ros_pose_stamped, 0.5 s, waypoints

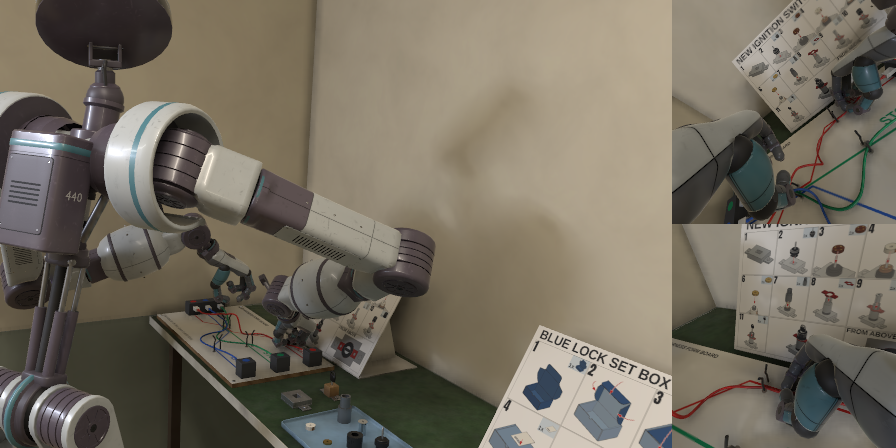R 637 -121 815, 19 48 -85, 86 -50 -9, 0, tips 24 48 134, 28 65 136, 9 56 79. L 659 73 901, 10 7 -99, -84 55 -4, 8, tips 24 -38 134, 26 -78 136, 9 -54 93. Base. Camera -975 -980 1481, 90 41 -17, 42 -91 6
right_pose: {position: {x: 0.6370, y: -0.1209, z: 0.8147}, orientation: {x: -0.840, y: -0.471, z: -0.209, w: 0.170}}
right_gripper: {position: 0.0000}
right_thumb: {thumb_x: 0.0238, thumb_y: 0.0479, thumb_z: 0.1338}
right_index: {index_x: 0.0276, index_y: 0.0652, index_z: 0.1362}
right_middle: {middle_x: 0.0089, middle_y: 0.0558, middle_z: 0.0786}
left_pose: {position: {x: 0.6592, y: 0.0726, z: 0.9008}, orientation: {x: -0.475, y: 0.878, z: 0.009, w: 0.062}}
left_gripper: {position: 0.0076}
left_thumb: {thumb_x: 0.0242, thumb_y: -0.0381, thumb_z: 0.1335}
left_index: {index_x: 0.0263, index_y: -0.0780, index_z: 0.1358}
left_middle: {middle_x: 0.0085, middle_y: -0.0543, middle_z: 0.0930}
base: {forward: 0.0000, left: 0.0000, turn_left: 0.000}

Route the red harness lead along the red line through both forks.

right_pose: {position: {x: 0.6371, y: -0.1205, z: 0.8144}, orientation: {x: -0.840, y: -0.471, z: -0.209, w: 0.170}}
right_thumb: {thumb_x: 0.0249, thumb_y: 0.0556, thumb_z: 0.1298}
right_index: {index_x: 0.0288, index_y: 0.0574, index_z: 0.1320}
right_middle: {middle_x: 0.0089, middle_y: 0.0564, middle_z: 0.0790}
left_pose: {position: {x: 0.6518, y: 0.0511, z: 0.8651}, orientation: {x: -0.417, y: 0.900, z: 0.028, w: 0.126}}
left_thumb: {thumb_x: 0.0242, thumb_y: -0.0383, thumb_z: 0.1338}
left_index: {index_x: 0.0263, index_y: -0.0778, index_z: 0.1359}
left_middle: {middle_x: 0.0085, middle_y: -0.0544, middle_z: 0.0932}
base: {forward: 0.0001, left: 0.0000, turn_left: 0.000}
